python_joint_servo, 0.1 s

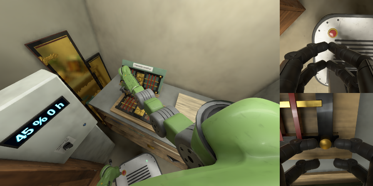R joints -5 49 12 31 143 113 107, 676 -142 805, 0 0 -100, 75 66 0, 24, tips 19 -20 130, 18 20 130, -18 19 130, -18 -19 130. L joints -28 -29 -8 94 19 -68 136, 159 157 492, 0 0 -100, 0 -100 0, 0, tips 18 9 146, 18 -4 146, -18 -6 146, -18 7 146. Torso joints 655. Base. Head -22 50. Camera 104 -29 1497, 59 -24 -77, -38 -92 0
right.servo_j([-0.093, 0.853, 0.215, 0.543, 2.495, 1.971, 1.872])
right.gripper.move(0.024)
right.move_thumb(0.019, -0.020, 0.130)
right.move_index(0.018, 0.020, 0.130)
right.move_middle(-0.018, 0.019, 0.130)
right.move_ring(-0.018, -0.019, 0.130)
left.servo_j([-0.480, -0.498, -0.139, 1.645, 0.323, -1.183, 2.375])
left.gripper.move(0.000)
left.move_thumb(0.018, 0.009, 0.146)
left.move_index(0.018, -0.004, 0.146)
left.move_middle(-0.018, -0.006, 0.146)
left.move_ring(-0.018, 0.007, 0.146)
torso.move(0.655)
base.move(0.000, 0.000, 0.000)
head.move(-0.391, 0.879)

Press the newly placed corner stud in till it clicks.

right.servo_j([-0.093, 0.848, 0.224, 0.547, 2.490, 1.981, 1.866])
left.move_thumb(0.018, 0.006, 0.145)
left.move_index(0.018, -0.001, 0.145)
left.move_middle(-0.018, -0.003, 0.144)
left.move_ring(-0.018, 0.003, 0.144)
